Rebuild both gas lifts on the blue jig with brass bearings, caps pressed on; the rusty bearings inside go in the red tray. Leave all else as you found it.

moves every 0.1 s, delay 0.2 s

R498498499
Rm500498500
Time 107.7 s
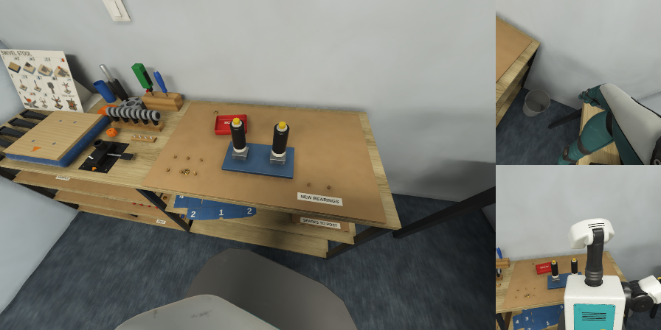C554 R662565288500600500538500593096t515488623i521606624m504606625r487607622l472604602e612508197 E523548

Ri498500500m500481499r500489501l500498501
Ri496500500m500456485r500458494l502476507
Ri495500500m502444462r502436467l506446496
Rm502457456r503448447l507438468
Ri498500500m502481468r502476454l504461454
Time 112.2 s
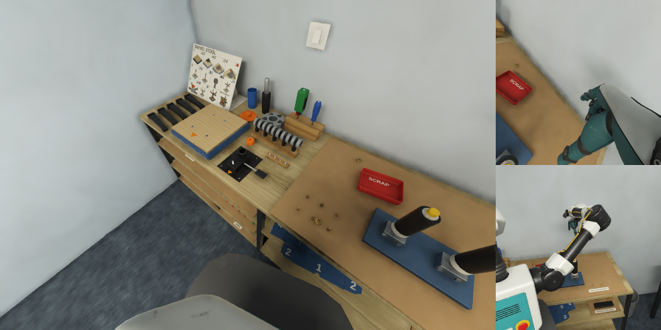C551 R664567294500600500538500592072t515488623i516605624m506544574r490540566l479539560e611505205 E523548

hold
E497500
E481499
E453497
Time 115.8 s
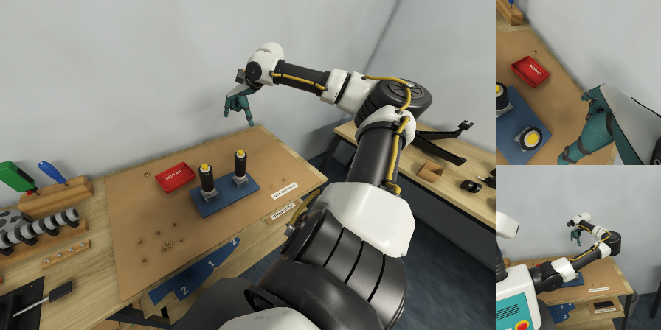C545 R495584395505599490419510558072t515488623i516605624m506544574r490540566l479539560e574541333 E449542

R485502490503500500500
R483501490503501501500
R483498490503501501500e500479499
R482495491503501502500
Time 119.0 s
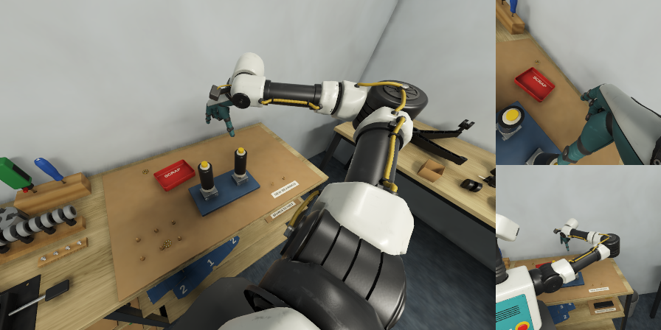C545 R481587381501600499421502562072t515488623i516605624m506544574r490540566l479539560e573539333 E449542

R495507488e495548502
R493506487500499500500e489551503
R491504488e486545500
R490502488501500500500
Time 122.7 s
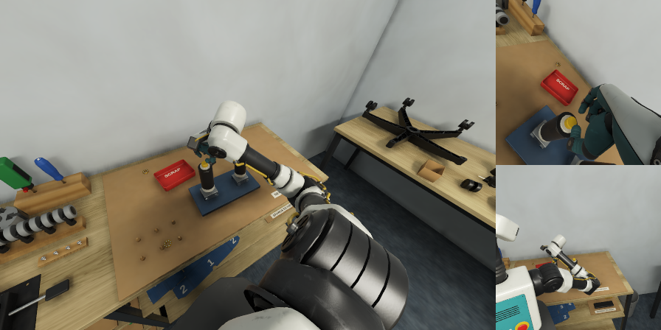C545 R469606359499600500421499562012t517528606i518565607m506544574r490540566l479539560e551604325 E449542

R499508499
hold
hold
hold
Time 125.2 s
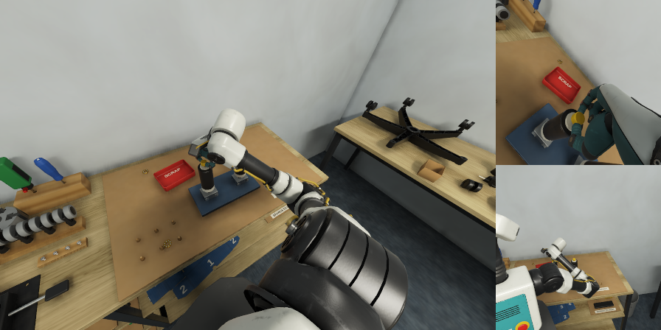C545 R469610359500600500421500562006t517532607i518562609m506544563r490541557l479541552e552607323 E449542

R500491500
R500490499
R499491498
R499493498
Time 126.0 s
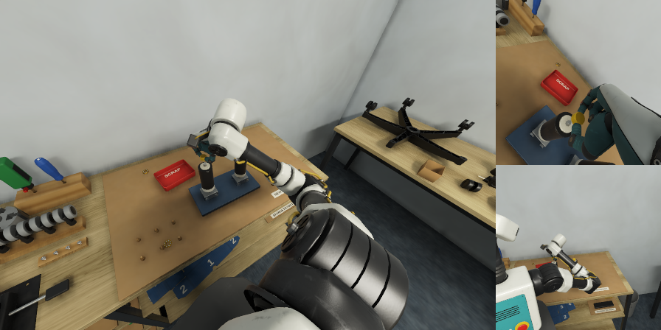C545 R470605359500600500421500562007t517532607i518562609m506545563r490543556l478542551e552603326 E449542

R498494498500499500500t503519488i504480487m500500499
R496490498501498500500t502515491i503484490r500501499
R487492496501496500500t501509496i503487492
R477498493500494500500t500506498i502490494
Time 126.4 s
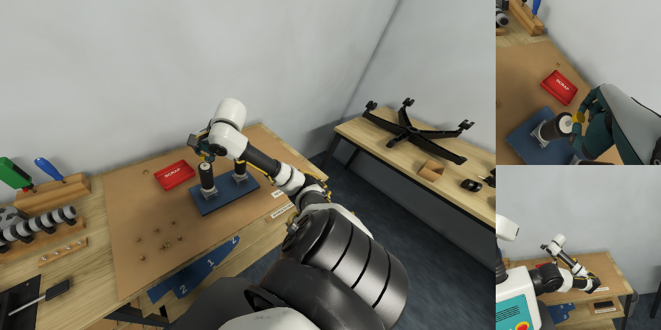C545 R469604359500600500421500561005t518534605i518562608m506545563r490543556l478542551e551603326 E449542

R468511488500490499500t500506498
R463525483500486499500t500505498i501492495
R465534479500482500500
R473536476501481500500t500505498
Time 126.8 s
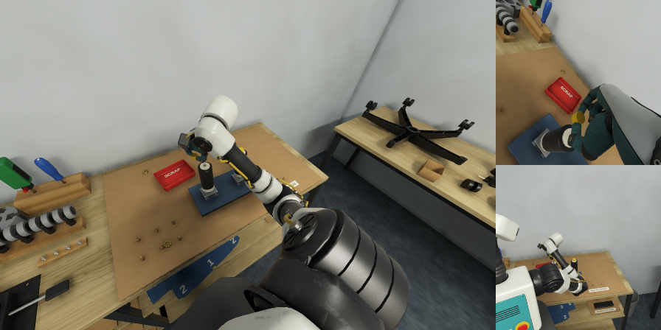C545 R461604356500600500416500554006t518532606i518562608m506545562r490544555l478542551e530614320 E449542

R483535473501481500500t500504498i502493496m500500501
R490536470500481500500i501493496
R497536469500480500500
R503535469500480500500
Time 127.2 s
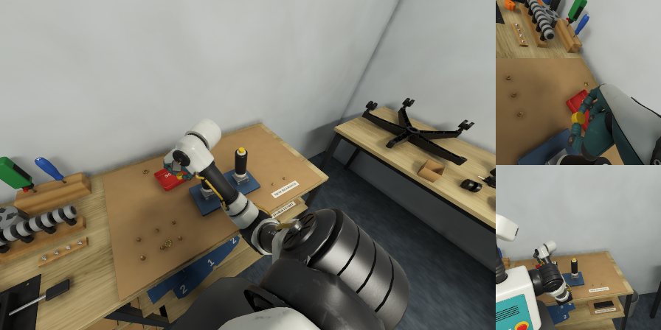C545 R450620347500600500404500530007t518532606i518562608m506545562r490544555l478542551e517625304 E449542

R507537468500481501500
R510540469500481501500t499504499
R511544473500482500500
R509545479500485500500
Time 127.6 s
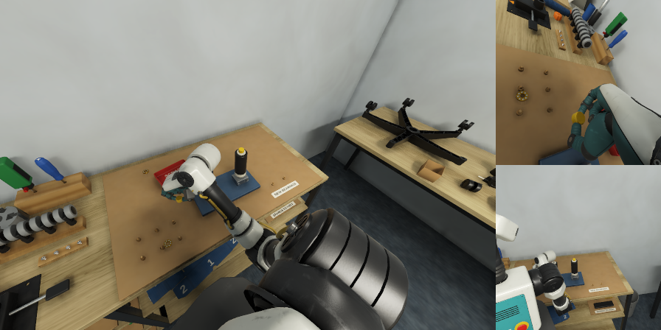C545 R450636334500600500400500501007t518532606i518562608m506545563r490544555l478542551e524631293 E449542

R506538487500490500500
R503529494500494500500
R501519498500497500500
R500512499
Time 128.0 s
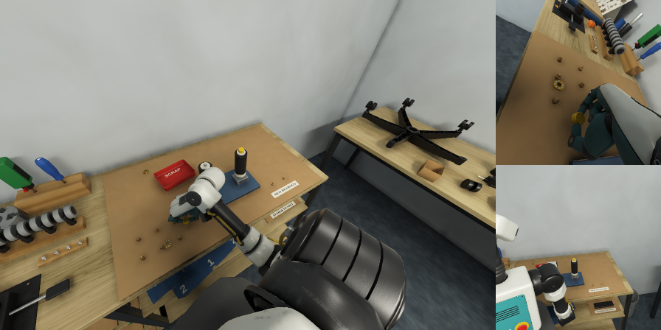C545 R454654326500600500402500479007t518531607i518562607m506545563r490544555l478542551e532633284 E449542

R499505499
hold
R500500499
hold
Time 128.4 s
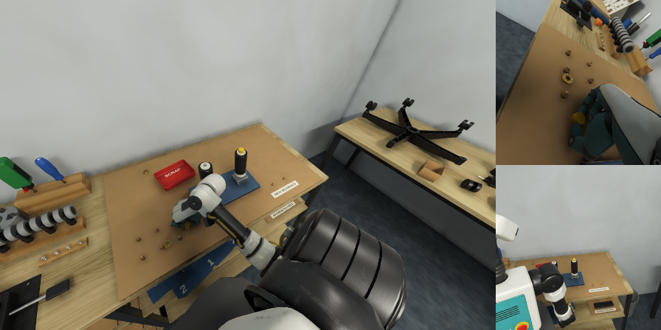C545 R454660325500600500403500477007t518531606i518562607m506545563r490544555l478542551e533634282 E449542

R499499499
hold
hold
R500499499
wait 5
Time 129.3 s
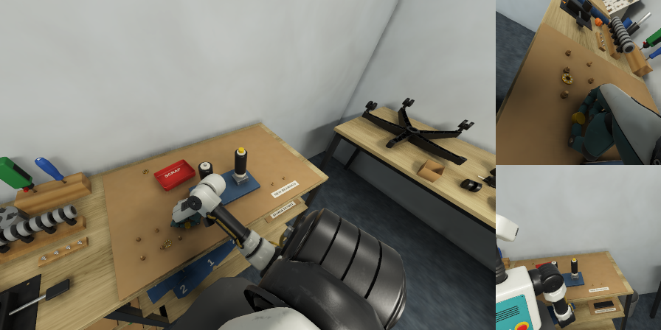C545 R454660325500600500403500477007t518531606i518562607m506545563r490544555l478542551e533634282 E449542

Rt500502499i501497499
Rt500501500i500499500
R500500499t500498500i500502500
Rt500496500i500504500
Rt499490500i499509500m500499502r500499502l500499501
Rt498480505i497523507m500499506r500499504l500499504
Rt497472513i497528513r500498507l500499503
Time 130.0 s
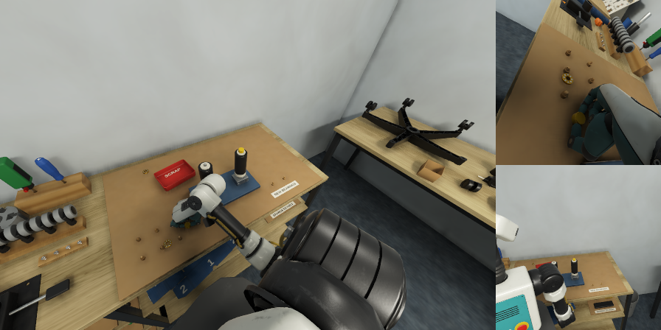C545 R454660325500600500403500477010t518530606i518564607m506545563r490544555l478542551e533634282 E449542

Rt494471513i497528513m500500506r500499504l501498506
Rt496477509i498524510m500500506l500500503
Rt496478504i499520504r500500502l500500503
Rt497480500i500512501l500500502
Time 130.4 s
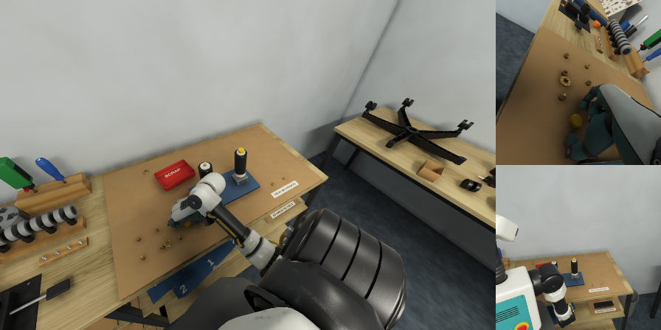C545 R453658326498600501403498477033t515515616i516581617m506544569r490542561l478540555e532634283 E449542

Rt497483499
Ri500504500r500500502
Rt498488499i500503500l501500501
R503513501t499491499i500501500
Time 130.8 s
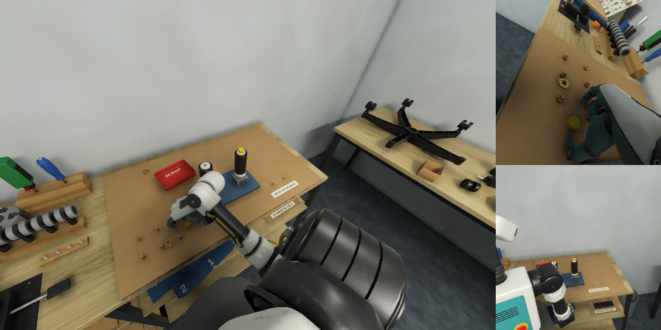C545 R453657326499600501403499477047t514507620i515595622m506544574r490542563l478540558e531634284 E449542

R502510501t500495499i500499500r500499501
R502503500t498499499i500497500
R502492500t496502499i500495500r500499501
R501475500t498506499i500493500
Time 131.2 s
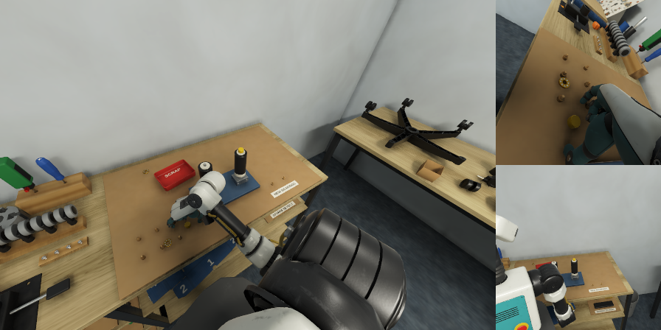C545 R453657326498600501403498477054t513501618i515596621m506544574r490541565l479539559e532633284 E449542

R500455501t500506502i500494500
R501445501t502504502
R502442503t502502502i500497500
R503442506t502501501
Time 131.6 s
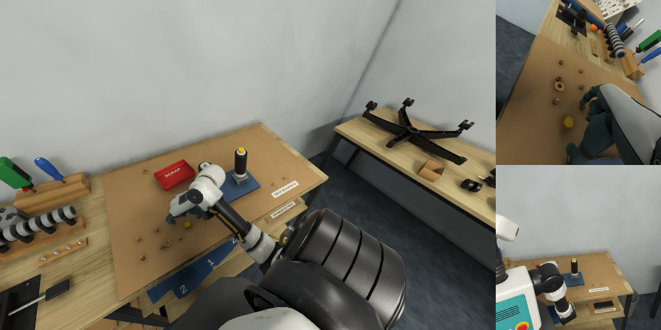C545 R454648326500600500403500477047t511505618i515590621m506544574r490540566l479540559e532632287 E449542

R504443509
R507446515t502500500
R511451523
R515458531
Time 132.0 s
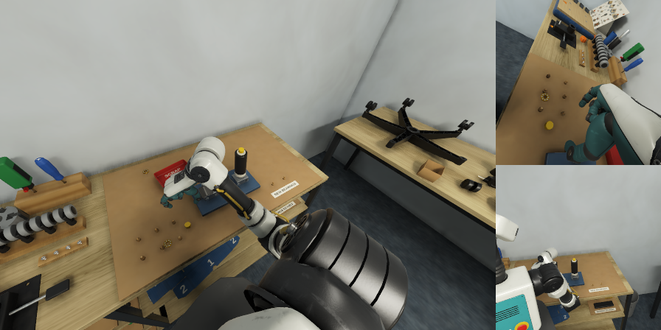C545 R455627328500600501403500477044t513507620i515587621m506544574r490540566l479540559e531625305 E449542

R518466539
R520475543
R520483544
R517493537
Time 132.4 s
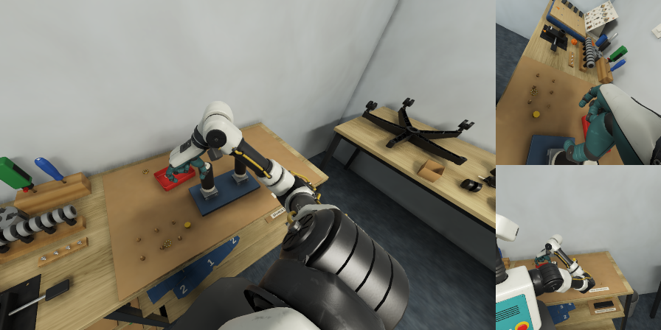C545 R462606342500600500403500477043t514507620i515587621m506544574r490540566l479540559e546603328 E449542

R510506523
R505512510
R501508503
hold
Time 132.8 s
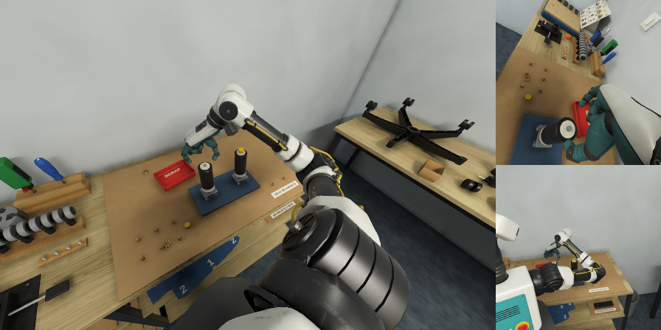C545 R468603357500600500403500477043t515507620i515587621m506544574r490540566l479540559e556589334 E449542

hold
hold
hold
hold
R501499498
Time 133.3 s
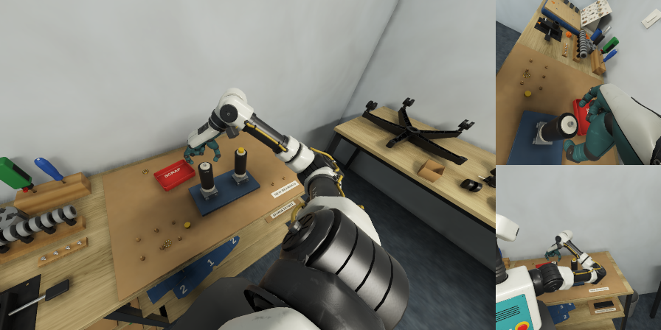C545 R469606358500600500403500477043t515507620i515587621m506544574r490540566l479540559e557589333 E449542

hold
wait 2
Rt500499500i500501500m500500501
Rt501495502i502505502m499500510
Rt502490504i505512504m499510531
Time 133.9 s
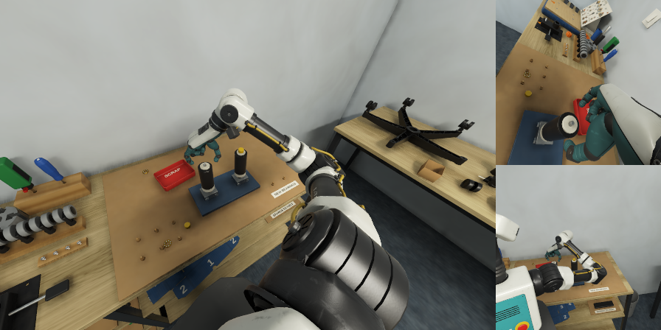C545 R469606358500600500403500477043t515507620i515587621m506544574r490540566l479540559e557589333 E449542

Rt501485503i506516503m499538547
Rt501486501i506513501m501553541
Ri505506499m501546521
Rt499496499m501529503
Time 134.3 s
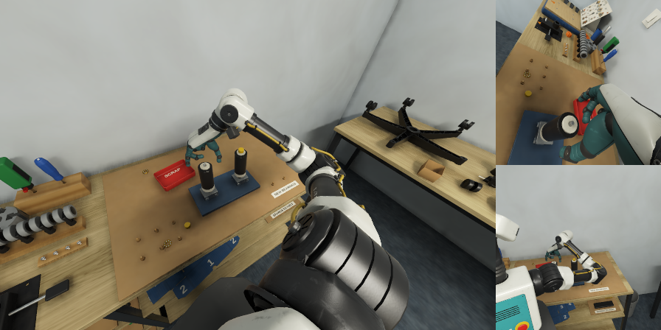C545 R469606358500600500403500477064t516497624i519600625m505553605r490540566l479540559e557589333 E449542

Rm500515499
Rt499499500
Ri500504499m500504500
hold
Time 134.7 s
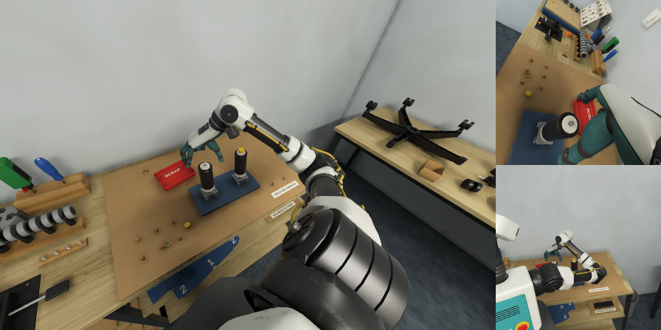C545 R469606358500600500403500477096t515488623i524602626m506604625r490540566l479540559e557589333 E449542

hold
hold
R499510499t500512501i500486501m500488500
R499521500
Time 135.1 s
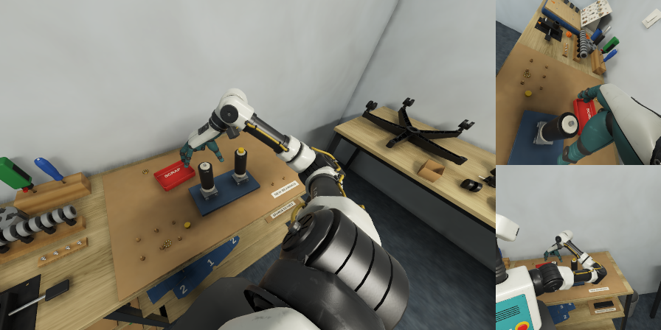C545 R469606358500600500403500477096t515487623i524606624m506606625r490540566l479540559e557589333 E449542

R499522499t500514501i500487500m500488500
R499516499t500505501i500502500m500499500
R500507498t500507501i500498500m500496500
R500501498t500505500i500496500m500495500
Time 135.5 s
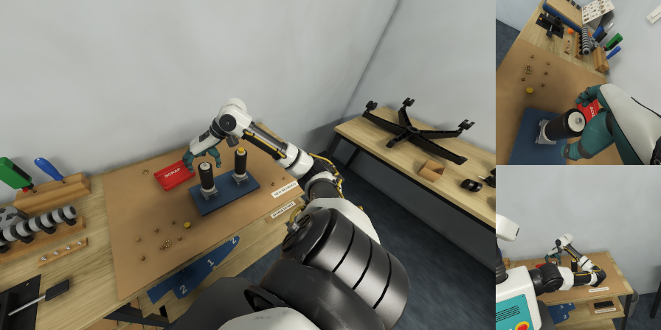C545 R469614358500600500403500477076t515501624i524591625m506594625r490540566l479540559e557593331 E449542

Rt500502500i500496500m500495500
Rt500501499i500497500m500496500
Rt500501500
Ri500496500m500496500
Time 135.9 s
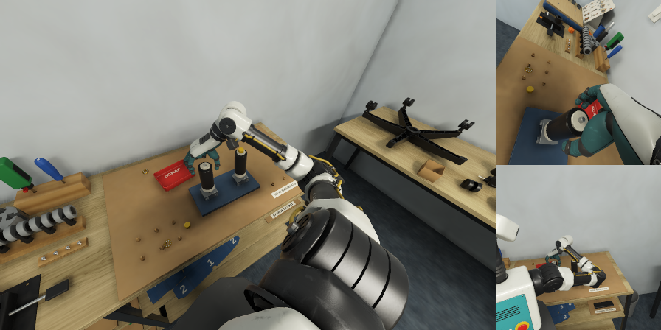C545 R469615358500600500403500477068t515506625i524588626m506589625r490540566l479540559e558594330 E449542

Rt500504500i500496500m500495500
Ri500496500m500495500
Ri500496500m500495500
Rt500504500i500496500m500495500
Rt500504500i500495500m500495500
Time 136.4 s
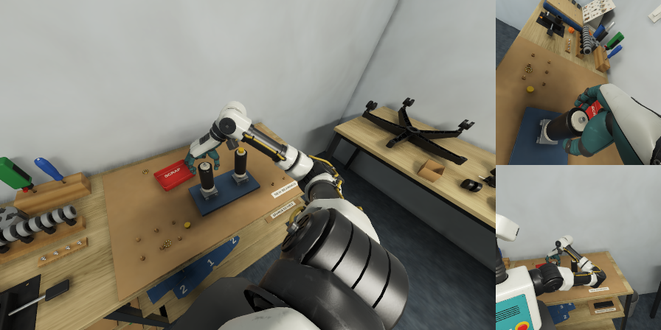C545 R469615358500600500403500477060t515509625i524584626m506584625r490540566l479540559e558594330 E449542

Rt500504500i500495500m500495500
Rt500504500i500495500m500495500
Rt500504500i500495500m500495500
Rt500504500i500495500m500495500
